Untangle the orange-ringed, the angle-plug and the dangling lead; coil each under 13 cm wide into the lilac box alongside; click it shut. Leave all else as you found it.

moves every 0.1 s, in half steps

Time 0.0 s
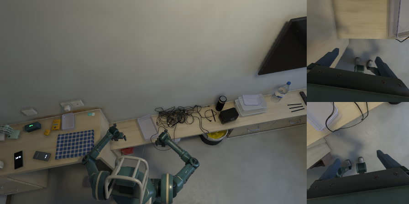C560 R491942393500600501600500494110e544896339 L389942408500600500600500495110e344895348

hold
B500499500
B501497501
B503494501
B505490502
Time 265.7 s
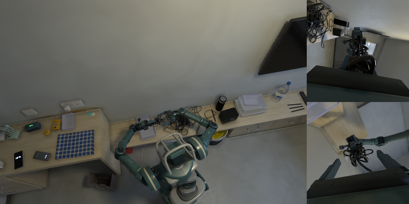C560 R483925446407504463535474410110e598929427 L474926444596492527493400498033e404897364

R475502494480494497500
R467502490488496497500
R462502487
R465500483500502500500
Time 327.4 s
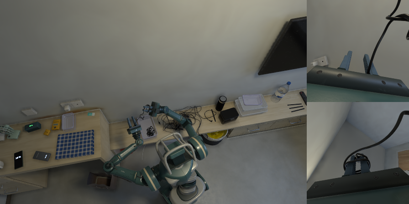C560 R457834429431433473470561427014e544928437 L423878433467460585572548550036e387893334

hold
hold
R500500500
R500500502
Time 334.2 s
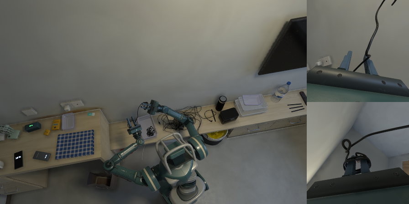C560 R451837441423437489460560431014e549922441 L422877433461460583567549556036e388891337

R458560624489556469500e593358551 L492498490493474513500
R465582619493552461500e578350533 L492496490492474515500
R469606612493548453500e555358518 L496496493490474516500
R479610594496540450500 L498496493490476516500
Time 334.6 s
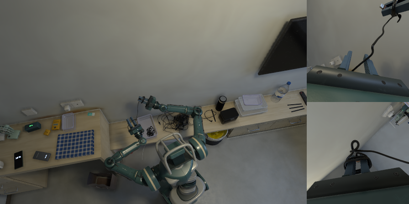C560 R443852464412458522453568443014e564895448 L421877431450460577550559564036e390890342

R488602567497528452500 L497498495490482514500
R494590544498518458500 L499498498491488512500
R492590531499514461500e497414489 L499498498491490512500
R495594519500510459500e485386478 L500498498491490512500
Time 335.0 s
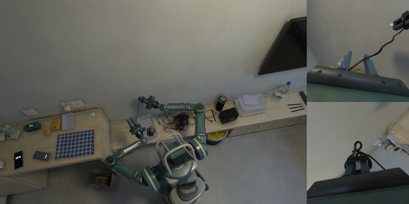C560 R441872475408486537467579449014e566877447 L421877430446460574537567564036e391888344

R502600509499506454500e473374467 L500496498491490512500
R509610506498504450500e458384459 L502498500490492514500
R514620493499496444500e453404458 L504496501490494516500
R523640473499488438500e448424459 L503498503488496518500
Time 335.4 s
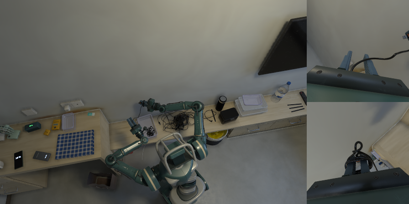C560 R442894475409518538495586449014e559855440 L421876430445459573526575561036e392886345

R524616471498488448500 L503496503488498514500
R514558483498494473500 L502498500494500507500
hold
R500502500
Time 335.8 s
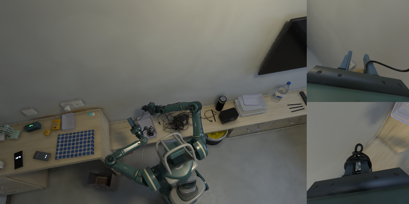C560 R445909471414539533518584448014e554848436 L422875430448459575520579557036e391884345

hold
R506522483498492489500 L501500502497502503500
R522566450495478470500e492488492 L505498503494504509500
R537596416490464454500 L507498506490506514500
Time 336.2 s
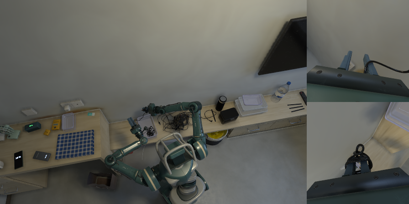C560 R447914467416547527529581449014e553847435 L422875431450460576519581555036e391884344

R548598394487454452500 L509498506492510517500
R552580379485448459500e543550533 L511498507492514515500
R552558369481444469500e565584547 L511498507494518509500
R556534370479442476500e566594543 L512498509497522505500e492488475
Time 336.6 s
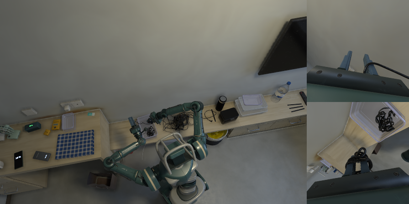C560 R457932443430571493567562459014e560856440 L424875432461460583516586549036e389882339

R556508361475440486500 L510500509500524502500
R553482358470438495500 L509500506500526498500
R550460362468440505500 L507500506502526492500
R546438369464444514500 L507502506503526488500
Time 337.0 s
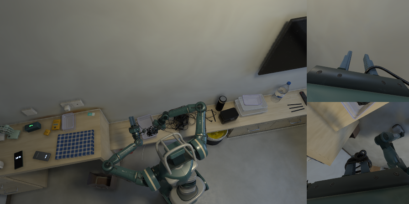C560 R468930414446570453583552481014e569871445 L426875433476460588525585546036e387882333

R541416374459448523500e526586512 L509500506504528484500
R529420404464460522500e518586511 L505502503504522484500
R518452453478478513500 L501502502502512492500
L500500500500504498500
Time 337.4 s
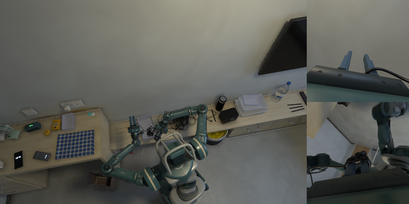C560 R475916395456550426580559492014e573885447 L427876434486460590540581543036e386884329

hold
R498500500
hold
hold
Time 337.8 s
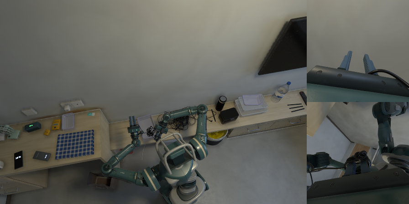C560 R474916395456550425580560492014e573885447 L427875434486460590540581542036e386884329

R499500498
hold
hold
hold
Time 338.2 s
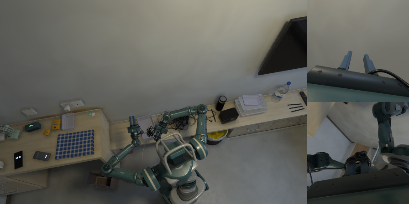C560 R474916395456550425580560492014e573885447 L427875434486460590540581543036e386884329

L501504502500500500496
L503506505
L505508505500500500496
L505508503
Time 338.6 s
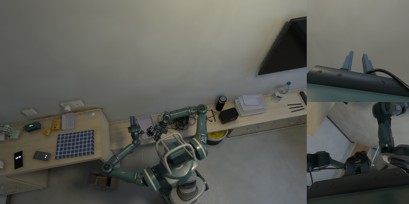C560 R474916395456550425580560492014e573885447 L428877435486460590540581543028e386884330

L503508503500500500496
L501508504
L503508505500500500496
L503508505
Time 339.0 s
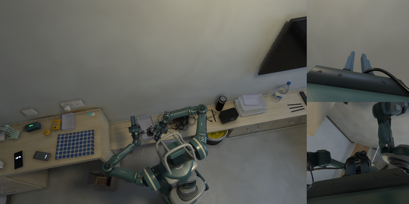C560 R474916395456550425580560492014e573885447 L428878436486460590540581543020e387885332

L501504502500500500496
hold
L502500500500500500496
hold
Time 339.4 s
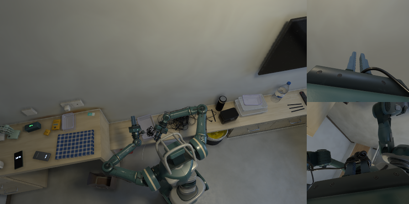C560 R474916395456550425580560492014e573885447 L429879436486460590540581543012e387886332

L500500500500500500497
Le499492498
L500500500500500500497
hold
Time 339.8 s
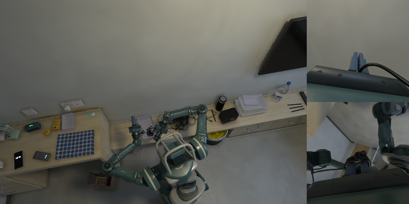C560 R474916395456550425580560492014e573885447 L429879436486460590540581543004e387885332

L500500500500500500497
hold
hold
Le496524493
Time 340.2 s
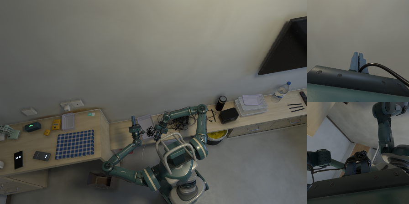C560 R474916395456550425580560492014e573885447 L429879436486459590540581543003e387885332

Le496544493
Re498500500 L500502500500500500506e498552491
R500500500 Le498550491
L500500500500500500506e500550492
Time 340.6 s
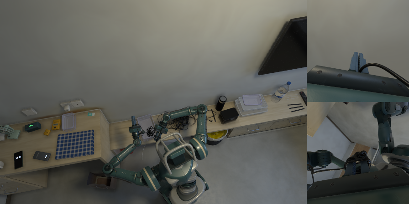C560 R474916395456550425580560492014e573885447 L429879436486460590540581542003e386894331

R500500502501500504500 L501504506499502498500e503548497
R493496511508498518500 L509526541491512494500e508534516
R487494520513494532500 L520556579484524488500e515528539
R484490525517494539500 L531572594481532483500e519518550
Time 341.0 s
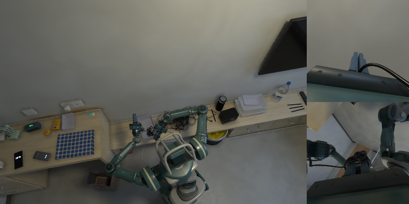C560 R473916397451548427572569497014e574887447 L431884444492465593546582534003e388902334

R484490525519496540500 L538578589478534482500e521516550
R484490525521496540500 L544578581478532482500
R482490524521496540500 L549578571478532482500
R484490525524496539500 L553576560478532482500
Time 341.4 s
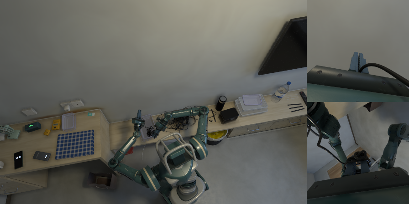C560 R469913403439542433547588513014e577892446 L441902463513481597563577506003e393907345

R484490525524496539500 L558574551477532484500
R484490525526498537500 L562572540477532484500
R484492525526498537500e511518497 L564572532479532483500
R484490525526498537500e511516497 L563568519479532483500
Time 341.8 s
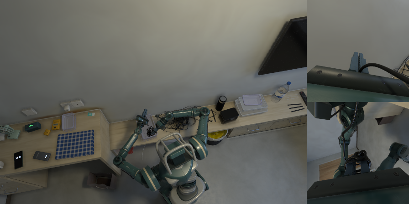C560 R466911408430536439521593531014e579896446 L454917471534493594570568479003e400916352

R483490527526500535500 L561566511479532483500
R484490525529502534500 L562558500479532485500
R486490525531502534500 L562556490479532485500
R486490525531500534500 L558550481479532483500
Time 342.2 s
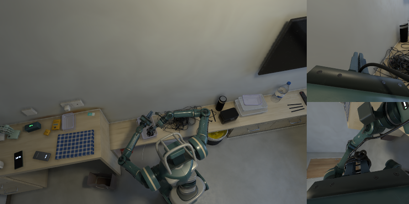C560 R463909414421530446499587550014e580900445 L467929470554502584570554453003e408926354

R483490527531502532500 L556548474478532482500e526534504
R484490525532504530500 L551540469479532483500e518524500
R484488525534504531500 L548534462479532485500e512516501
R486490525534504531500 L540528454479532485500e507510498
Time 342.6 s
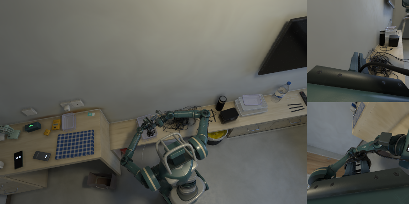C560 R459907419414524455483570569014e581904444 L477938463573506568562537431003e412932355

R486490525534504529500 L535524449479532483500e501506494
R485490527535506527500 L530516445479532483500e499504494
R485490527535508527500 L526510443479532485500
R485490527537508527500 L518502441477532484500
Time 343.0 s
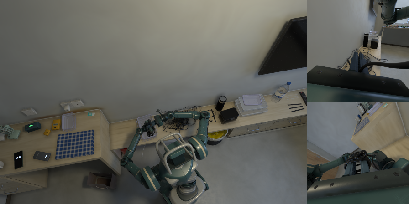C560 R456905425408516464474546585014e581908443 L483941452587506549548518414003e412933353

R486488525537508525500e500510498 L513496439479532483500
R485490527538508523500 L507488438479532483500
R486490525534510521500 L503484443481530483500
R492494517521506513500 L501488463488520489500
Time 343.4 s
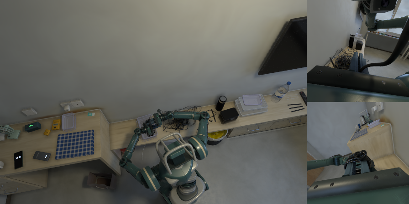C560 R453903430404510473475519595014e580910443 L484938440596501529529501404003e410932352

R497496505509502506500
hold
hold
hold
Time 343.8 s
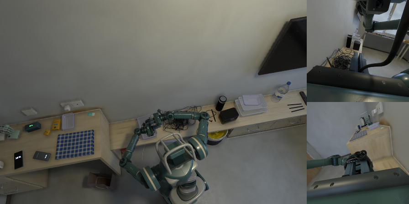C560 R453903430404509473475517595014e580911443 L484938439596500527527500404003e410932352

hold
L500500500500500500500
hold
L500500500500500500512
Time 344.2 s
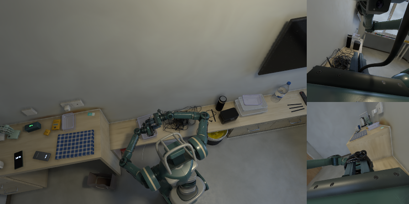C560 R453903430404509473475517595014e580911443 L484938439596500527527499404004e409931352

hold
hold
hold
hold
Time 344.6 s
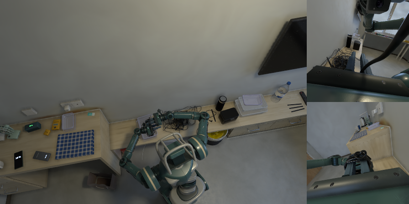C560 R453903430404509473475517595014e580911443 L484938439596500527527499404015e409932352

hold
L496502499
L484504496
L471506493
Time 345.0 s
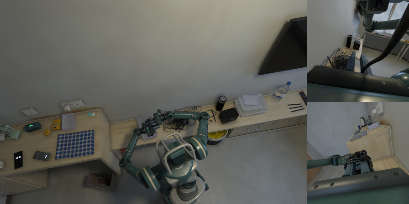C560 R453903430404509473475517595014e580911443 L483938439596500527527500404015e409932352

L464506489
L464506489
L464508489
L469506491
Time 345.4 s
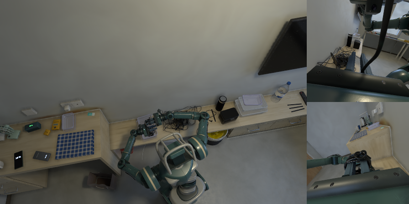C560 R453903430404509473475517595014e580911443 L474940436596500527527500404015e406931348

L481504495
hold
hold
hold
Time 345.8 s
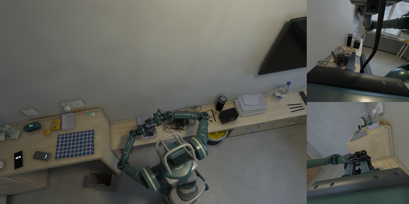C560 R453903430404509473475517595014e580911443 L473940436596500527527500404015e406931347

hold
L503500495500500500540
L505500489500500500540
L504500484500500500540
L503500486500500500540
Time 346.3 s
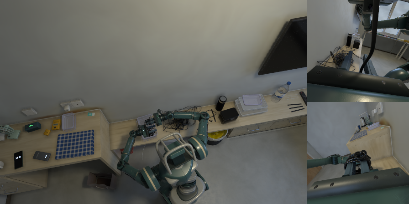C560 R453903430404509473475517595014e580911443 L473940434596500527527500404037e405931346

L502500492500500500533
hold
hold
hold
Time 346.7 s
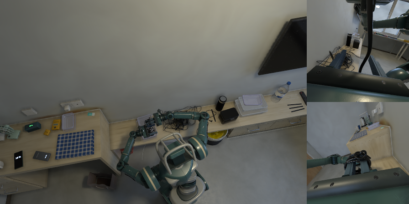C560 R453903430404509473475517595014e580911443 L474940433596500527527500404070e405931345

hold
hold
L479500493500500500496
L456500487
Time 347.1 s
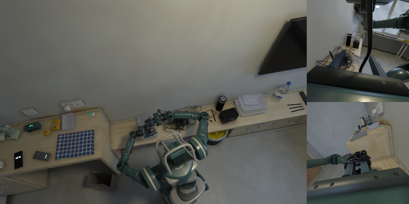C560 R453903430404509473475517595014e580911443 L472940432596500527527500404067e404931344

L444500484500500500496
L448500485
L467500490500500500496
hold
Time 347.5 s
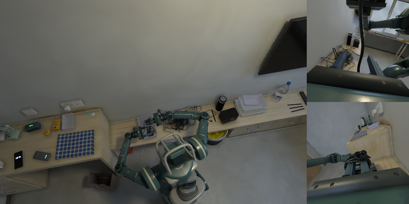C560 R453903430404509473475517595014e580911443 L462940430596500527527499404059e401930341

L500500500500500500496
L500500500
L500500500500500500496
hold
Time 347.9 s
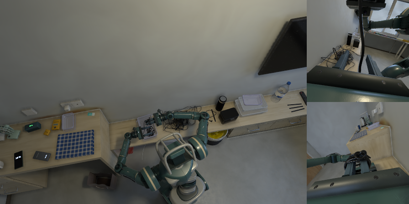C560 R453903430404509473475517595014e580911443 L462940430596500527527499404051e401930341

hold
hold
hold
L481504495500500500524
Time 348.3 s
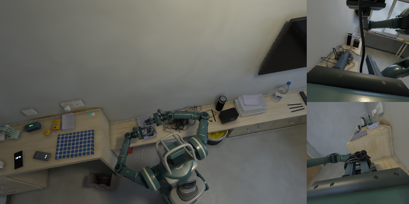C560 R453903430404509473475517595014e580911443 L462940430596500527527499404051e401930341

L464508489
L452510486
L454510487
L452512486
